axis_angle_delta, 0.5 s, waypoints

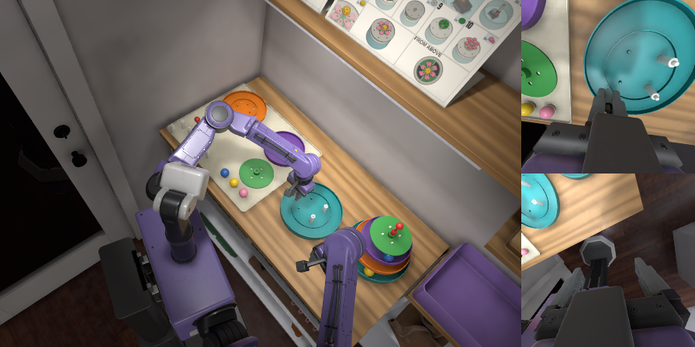R 371 -207 366, 0 0 -100, 0 -100 0, 94. L 530 156 93, -1 1 -100, 26 -97 -1, 15. Base. Camera 5 -383 1367, 29 45 -84, 90 -43 8

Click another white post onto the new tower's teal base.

right position: 0.0 0.1 0.0
left position: 1.2 -2.6 -2.8; rotation: -0.53 -0.85 0.02 0.6; gripper: 0.0
